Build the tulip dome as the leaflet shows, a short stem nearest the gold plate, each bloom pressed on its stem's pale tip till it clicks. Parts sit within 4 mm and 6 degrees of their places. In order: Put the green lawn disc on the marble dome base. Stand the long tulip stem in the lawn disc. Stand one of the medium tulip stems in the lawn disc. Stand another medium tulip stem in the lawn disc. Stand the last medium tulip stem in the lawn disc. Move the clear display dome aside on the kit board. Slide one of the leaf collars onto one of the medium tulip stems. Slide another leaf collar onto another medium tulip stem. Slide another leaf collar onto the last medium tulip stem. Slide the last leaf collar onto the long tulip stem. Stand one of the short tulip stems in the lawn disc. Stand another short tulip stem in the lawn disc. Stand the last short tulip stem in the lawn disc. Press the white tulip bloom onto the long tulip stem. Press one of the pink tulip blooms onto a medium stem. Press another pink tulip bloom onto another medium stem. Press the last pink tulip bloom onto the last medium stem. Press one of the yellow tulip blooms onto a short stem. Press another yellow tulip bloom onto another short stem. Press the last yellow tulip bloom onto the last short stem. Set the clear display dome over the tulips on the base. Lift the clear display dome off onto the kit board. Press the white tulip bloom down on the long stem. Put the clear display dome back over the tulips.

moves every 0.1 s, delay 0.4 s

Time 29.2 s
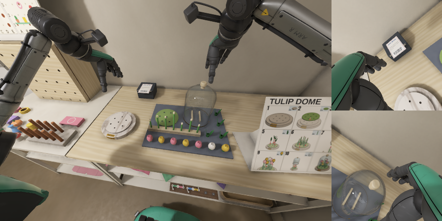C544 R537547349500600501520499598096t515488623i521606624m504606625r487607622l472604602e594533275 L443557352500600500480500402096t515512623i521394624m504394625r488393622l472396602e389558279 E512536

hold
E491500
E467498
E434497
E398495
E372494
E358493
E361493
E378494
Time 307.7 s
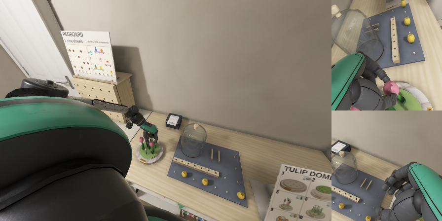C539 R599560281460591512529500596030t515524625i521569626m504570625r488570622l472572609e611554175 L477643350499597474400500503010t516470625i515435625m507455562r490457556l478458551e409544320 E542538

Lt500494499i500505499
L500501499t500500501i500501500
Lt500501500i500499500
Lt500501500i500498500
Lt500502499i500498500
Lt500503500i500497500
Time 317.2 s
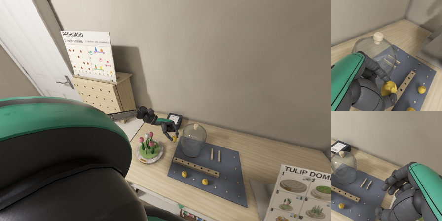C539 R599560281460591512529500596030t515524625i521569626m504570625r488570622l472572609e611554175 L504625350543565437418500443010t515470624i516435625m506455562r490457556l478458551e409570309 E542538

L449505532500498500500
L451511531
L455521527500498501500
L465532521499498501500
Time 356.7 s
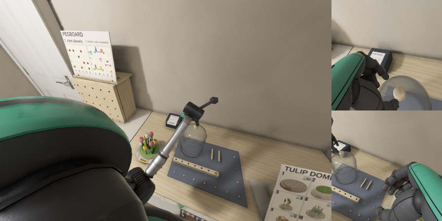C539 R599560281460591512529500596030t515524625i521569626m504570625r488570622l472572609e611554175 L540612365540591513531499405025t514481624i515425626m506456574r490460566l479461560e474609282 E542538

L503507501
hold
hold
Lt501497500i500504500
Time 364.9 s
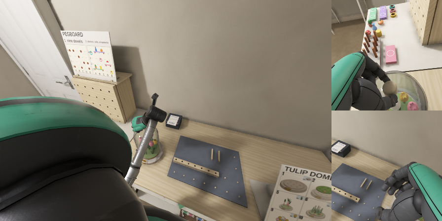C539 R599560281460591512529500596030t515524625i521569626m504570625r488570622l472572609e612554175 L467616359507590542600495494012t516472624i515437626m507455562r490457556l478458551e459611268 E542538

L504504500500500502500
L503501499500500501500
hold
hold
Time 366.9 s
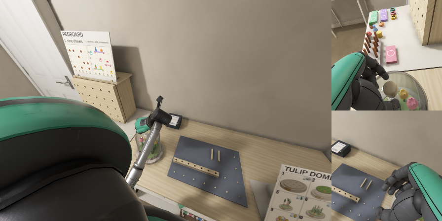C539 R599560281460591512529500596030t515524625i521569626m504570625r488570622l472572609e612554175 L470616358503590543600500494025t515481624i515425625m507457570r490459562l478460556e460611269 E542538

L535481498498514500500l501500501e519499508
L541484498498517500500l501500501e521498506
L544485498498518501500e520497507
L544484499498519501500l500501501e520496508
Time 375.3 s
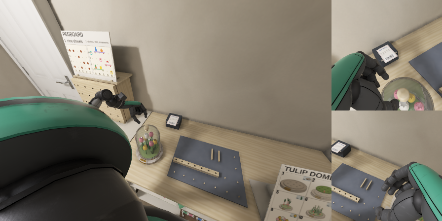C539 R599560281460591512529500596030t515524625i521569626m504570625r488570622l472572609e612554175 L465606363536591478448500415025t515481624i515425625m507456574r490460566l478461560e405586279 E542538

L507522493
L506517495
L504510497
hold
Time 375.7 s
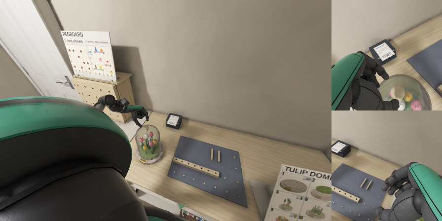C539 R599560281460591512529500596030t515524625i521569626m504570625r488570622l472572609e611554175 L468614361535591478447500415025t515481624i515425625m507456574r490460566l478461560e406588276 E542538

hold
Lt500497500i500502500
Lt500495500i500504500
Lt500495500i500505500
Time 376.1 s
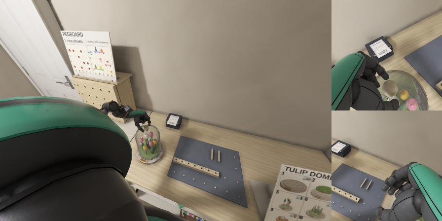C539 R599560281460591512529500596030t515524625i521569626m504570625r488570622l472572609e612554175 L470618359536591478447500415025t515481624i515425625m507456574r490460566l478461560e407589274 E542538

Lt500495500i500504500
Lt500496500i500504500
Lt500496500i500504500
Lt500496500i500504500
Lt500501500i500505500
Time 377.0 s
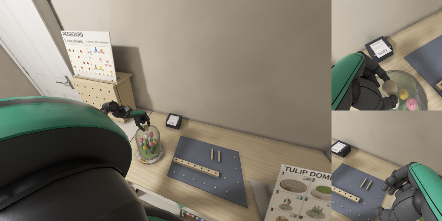C539 R599560281460591512529500596030t515524625i521569626m504570625r488570622l472572609e612554175 L470618359536591478447500415014t515474625i515434626m507456574r490460566l478461560e407589274 E542538

Lm500500497r500500497l501500497
Li505528488m500500497r500500497l501499497
Lm500500497
Lm500500497r500500497l500500498
Lm500500497r500500497l500500498
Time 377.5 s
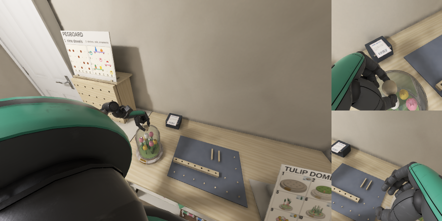C539 R599560281460591512529500596030t515524625i521569626m504570625r488570622l472572609e612554175 L470618359536591478447500415011t515471624i515435625m507456571r490460563l479461557e407589274 E542538

hold
Lm500500497r500499497l500499498e504505499
L500499500e515515497
Lm500500497e526524496
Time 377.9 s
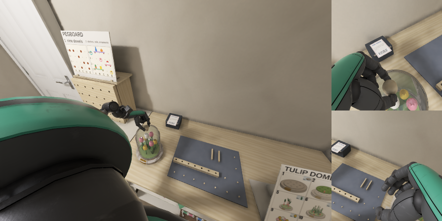C539 R599560281460591512529500596030t515524625i521569626m504570625r488570622l472572609e612554175 L470619359536591478447500415010t515471624i518435625m507456567r490460560l479460554e407589274 E542538

Le532527497
Lt504471489m500499498r500499499l500499499e534525498
Le527518499
hold
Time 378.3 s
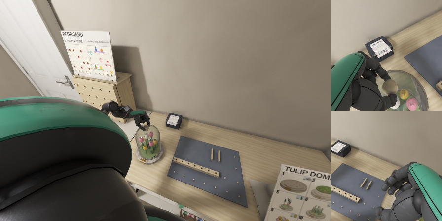C539 R599560281460591512529500596030t515524625i521569626m504570625r488570622l472572609e612554175 L470618359536591478447500415010t515471624i518435625m507456564r490459557l479459552e412594273 E542538

Lr500499499
hold
hold
hold
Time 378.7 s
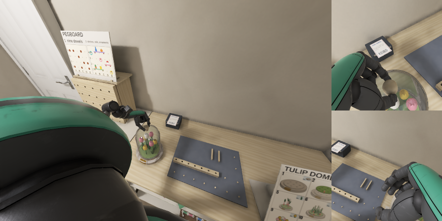C539 R599560281460591512529500596030t515524625i521569626m504570625r488570622l472572609e611554175 L470619359536591478447500415011t515471624i518435625m507455562r490459557l478459551e422601273 E542538

L501489499
L501478499t505471489r499499500
L500468500
L500463500500500499500
L500461500
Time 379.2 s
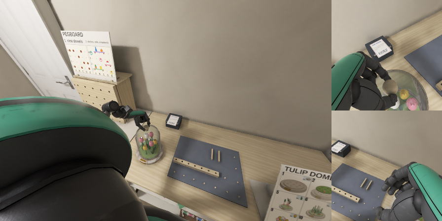C539 R599560281460591512529500596030t515524625i521569626m504570625r488570622l472572609e612554175 L470618359535591478447500415011t515471624i518435625m507455562r490458556l478458551e422601273 E542538

L500462500
L500463500
L500462500
L500462500
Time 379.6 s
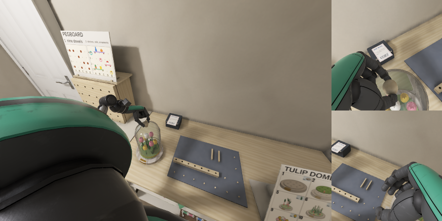C539 R599560281460591512529500596030t515524625i521569626m504570625r488570622l472572609e612554175 L470606359536591478447500415011t516471624i518435625m507455562r490457556l478458551e420599278 E542538

L500462500
L500463499
L500462499t505470488
L500463499
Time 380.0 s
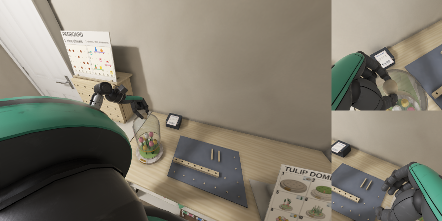C539 R599560281460591512529500596030t515524625i521569626m504570625r488570622l472572609e612554175 L470592359536591478447500415011t516471624i518435625m507455562r490457556l478458551e418596286 E542538

L500463500e486478519
L504468500e485477516
L510475500e490481515
L523484500500501499500e498487516
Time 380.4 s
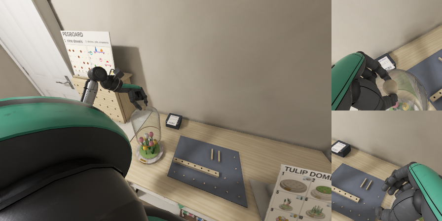C539 R599560281460591512529500596030t515524625i521569626m504570625r488570622l472572609e612554175 L470577359536591478447500415011t516471624i518435625m507455562r490457556l478458551e416591295 E542538

L536489501
L548491501500501500500
L554492501500501500500
L557499501500502500500e505480525
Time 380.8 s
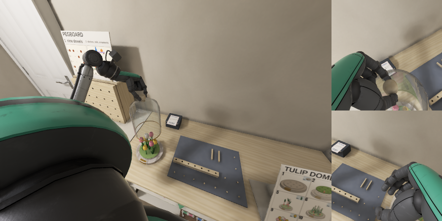C539 R599560281460591512529500596030t515524625i521569626m504570625r488570622l472572609e612554175 L472566359536591478447500415011t517471624i518435625m507455562r490457556l478458551e412583301 E542538

L555508501e508484522
L551520501501501499500e507488516
L547530502501501499500e506492512
L543538501500502499500
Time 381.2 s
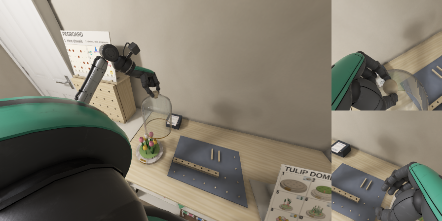C539 R599560281460591512529500596030t515524625i521569626m504570625r488570622l472572609e611554175 L491563360535591477445499416011t517471624i518435625m507455562r490457556l478458551e413574311 E542538

L540541501
L537544501501501499500
L536545501501501499500
L536546501501502499500
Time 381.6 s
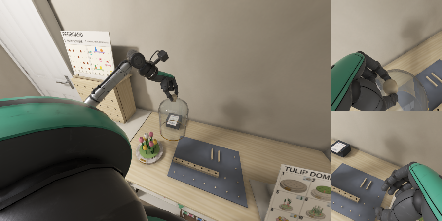C539 R599560281460591512529500596030t515524625i521569626m504570625r488570622l472572609e612554175 L511572360534591476443499418011t517471624i518435625m507455562r490457556l478458551e416570317 E542538

L535545501
L530545501
L523543500500501500500t505470488
L513537499
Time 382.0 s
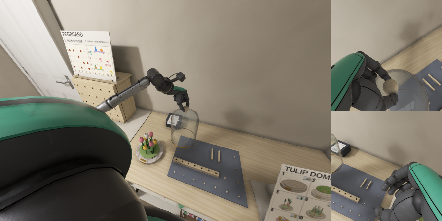C539 R599560281460591512529500596030t515524625i521569626m504570625r488570622l472572609e612554175 L526590361534591475441499419011t517471624i518435625m507455562r490457556l478458551e423575319 E542538

L505527499
L500515499
hold
L500499500
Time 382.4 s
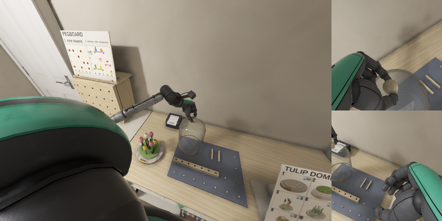C539 R599560281460591512529500596030t515524625i521569626m504570625r488570622l472572609e611554175 L537607361533591474440499420011t518471624i518435625m507455562r490457556l478458551e431582318 E542538

hold
hold
L500499500
L500502500
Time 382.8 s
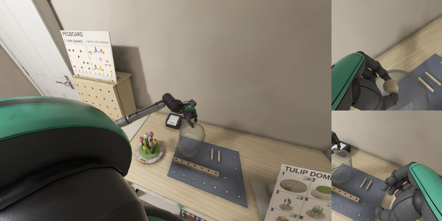C539 R599560281460591512529500596030t515524625i521569626m504570625r488570622l472572609e612554175 L537613361533591474440500420011t518471624i518435625m507455562r490457556l478458551e431584317 E542538

L499504500
L499505499
L500505500
L500505500
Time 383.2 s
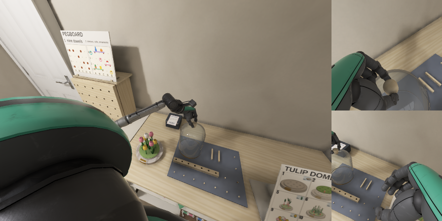C539 R599560281460591512529500596030t515524625i521569626m504570625r488570622l472572609e611554175 L538613361534591475440500420011t518471624i518435625m507455562r490457556l478458551e431584317 E542538

L500505500
L500505499
L500505499
L499504500
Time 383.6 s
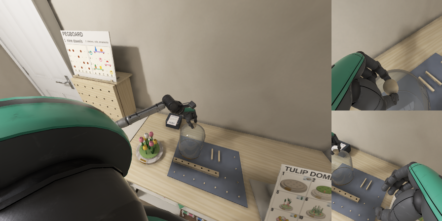C539 R599560281460591512529500596030t515524625i521569626m504570625r488570622l472572609e612554175 L538616361533591474440500420011t518471624i518435625m507455562r490457556l478458551e431585316 E542538

L499504500
L500504500
L500505500
L500505500
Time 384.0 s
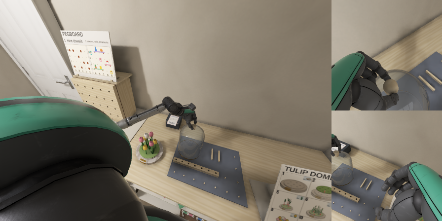C539 R599560281460591512529500596030t515524625i521569626m504570625r488570622l472572609e612554175 L538618361534591474440500420011t518471624i518435625m507455562r490457556l478458551e431585315 E542538

L500505500
L500505499
L500499500
L499498500
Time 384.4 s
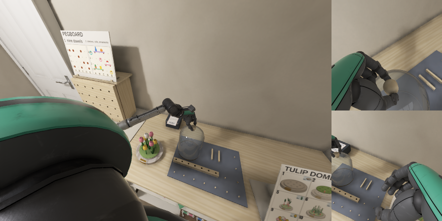C539 R599560281460591512529500596030t515524625i521569626m504570625r488570622l472572609e611554175 L538621361534591475440500420011t518471624i518435625m507455562r490457556l478458551e431586315 E542538

hold
hold
hold
hold
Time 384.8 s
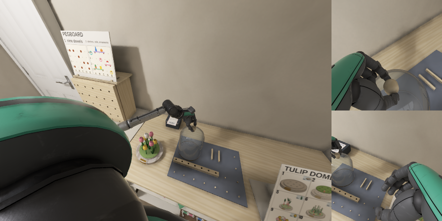C539 R599560281460591512529500596030t515524625i521569626m504570625r488570622l472572609e611554175 L538622361534591475440500420011t519471624i518435625m507455562r490457556l478458551e431586315 E542538

L499498500t502473490i502527489
L500498500t501487497i500512497
Lt501500500i501500500
Lt500501500i501499500
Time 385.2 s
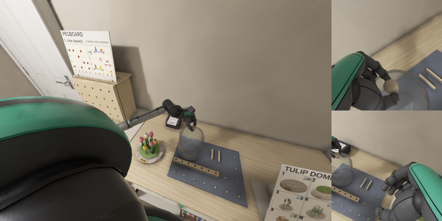C539 R599560281460591512529500596030t515524625i521569626m504570625r488570622l472572609e611554175 L538621361534591475440500420011t519471624i518435625m507455562r490457556l478458551e431586315 E542538

Lt500501500i501498500
Lt500501500i501498500
Lt500503499i501496500
L499497500t498508499i499493500m500501505r500501502l500501504
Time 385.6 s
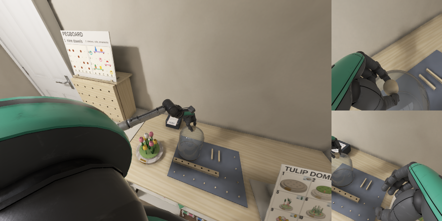C539 R599560281460591512529500596030t515524625i521569626m504570625r488570622l472572609e612554175 L538621361534591475440500420014t519473625i518434625m507455562r490457556l478458551e431586315 E542538

L499490499t497508499i498495500m500502507r500502506l500501503
L496483498500501500500t497503500i497498500m500501508r500501504l501502506
L489482498501503500500t498499500m499500506l500500503
L477485500501507501500m499500505r501502503l500500503
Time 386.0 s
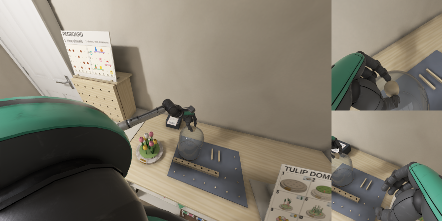C539 R599560281460591512529500596030t515524625i521569626m504570625r488570622l472572609e612554175 L538621361534591475440500420020t519477624i518430625m507455563r490457557l478459551e431586315 E542538

L461489502502513502500r501502504l500500502
L449491504503517503500m500500502
L442492504503519503500r500499503l501501502
L442494503503520503500e467473489
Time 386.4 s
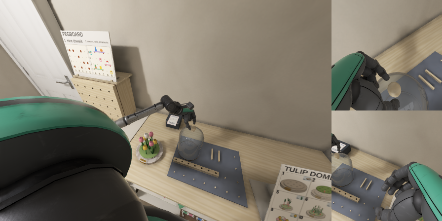C539 R599560281460591512529500596030t515524625i521569626m504570625r488570622l472572609e611554175 L533615361532591474437500423023t516480624i515427625m506456572r490459561l478460556e426582316 E542538

L442500503503520503500e475487484
L442507502503520503500
L442511503504520503500
L443515503504521502500
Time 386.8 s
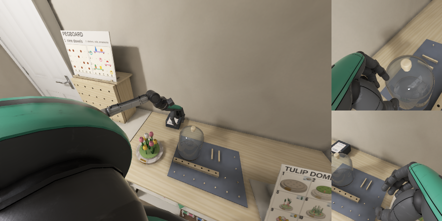C539 R599560281460591512529500596030t515524625i521569626m504570625r488570622l472572609e612554175 L512611362522593472420501440023t516480624i515427625m506457574r490460566l479461559e412569314 E542538

L443518503503520502500
L447518502503518502500
L458515502503515502500
L471510501502510501500
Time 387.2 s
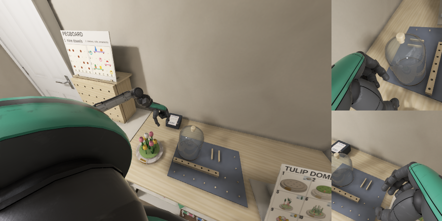C539 R599560281460591512529500596030t515524625i521569626m504570625r488570622l472572609e612554175 L488615363512596473407501464023t516480624i515427625m506457574r490460566l479461559e406570306 E542538

L485506500500505501500
hold
hold
L499508497
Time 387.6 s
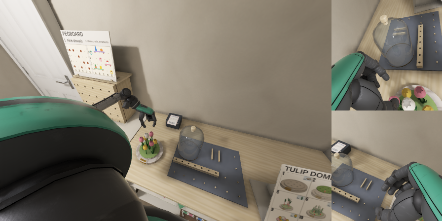C539 R599560281460591512529500596030t515524625i521569626m504570625r488570622l472572609e612554175 L471620364505597475401501484023t516480624i515427625m506457574r490460566l479461559e405571303 E542538

L497516493
L496524490e498505491
L497525490
L498523491500500501500
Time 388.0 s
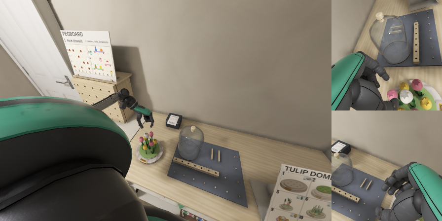C539 R599560281460591512529500596030t515524625i521569626m504570625r488570622l472572609e611554175 L470622363504597475401500486023t516480624i515427625m506457574r490460566l479461559e404572302 E542538

L499518494
L500510497
hold
hold
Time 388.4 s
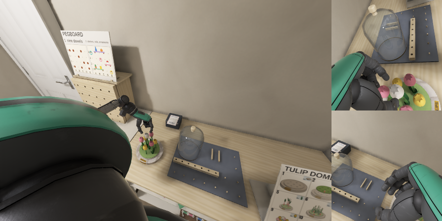C539 R599560281460591512529500596030t515524625i521569626m504570625r488570622l472572609e612554175 L469632360504597474401500485023t516480624i515427625m506457574r490460566l479461559e404574299 E542538

Lt500498500i500503500
Lt500496500i500505500
hold
Lt499497500i499505500
Lt499497501i499505500
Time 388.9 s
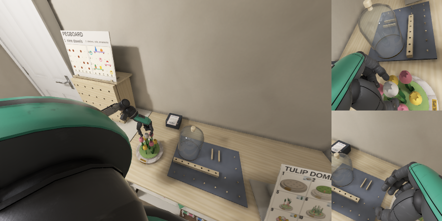C539 R599560281460591512529500596030t515524625i521569626m504570625r488570622l472572609e612554175 L469634359503597474401499486022t516479624i515428625m506457574r490460566l479461559e404575298 E542538

Li500505500
Lt500496500i501506500
Lt500494500
Lt500496499i500503499
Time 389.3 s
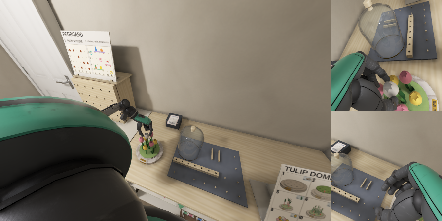C539 R599560281460591512529500596030t515524625i521569626m504570625r488570622l472572609e612554175 L469634359503597474401499486015t515475624i515433626m506457574r490460566l479461559e404575298 E542538

Lt501492498i501507497m500500499r500500498l500500499
Lt501488497i501512496m500500497r500500497l500500497
Lt501488497l501500497
Lt501488497i502512497m500500497r500500497
Lm500500497r500500497l501499498
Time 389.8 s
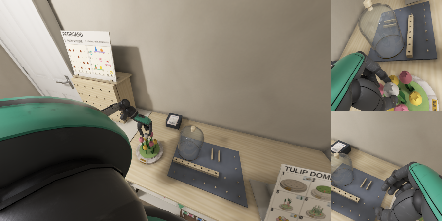C539 R599560281460591512529500596030t515524625i521569626m504570625r488570622l472572609e612554175 L469634359503597474401499486012t515473625i515436626m506456574r490460566l479461559e404575299 E542538

Lm500500497l500500498
Lm500500497r500500497l500500498
Lm500500497l500500498
Lm500500497r499500497l500499498
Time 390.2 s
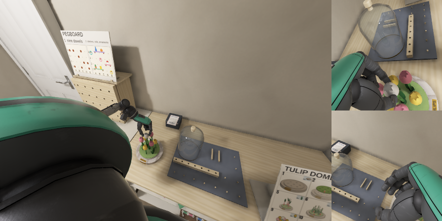C539 R599560281460591512529500596030t515524625i521569626m504570625r488570622l472572609e612554175 L469634359503597474401499486011t515473624i516437625m506456570r491460562l479461556e404575299 E542538

L501499500
L504499502m500500497r500499498l500499498
L505499503
L504500502
Lm500499499r499499499l500499499
